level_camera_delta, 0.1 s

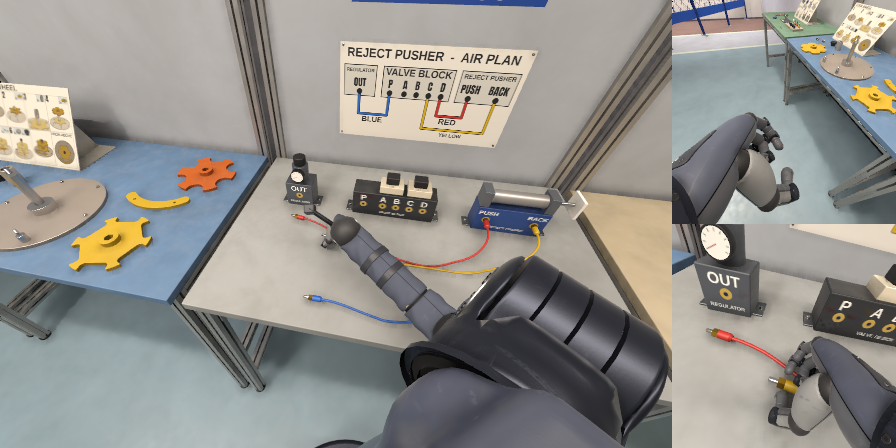R -24 635 571, -39 91 17, 39 -1 92, 14, tips 18 26 106, 18 67 107, 6 43 74, -10 40 66, -22 39 60. L -545 397 -51, 19 81 56, 97 -8 -22, 14, tips 17 -26 107, 17 -68 108, 7 -43 74, -10 -40 66, -21 -39 60. Base. Head -42 45. Camera 635, 0 71 70, 100 0 0

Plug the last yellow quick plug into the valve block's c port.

R501504499499500500501t500500500i499502502m500500500r500500500l500500500 L500500501500500500501t500500500m500500500r500500500l500500500 B500500500 E501500
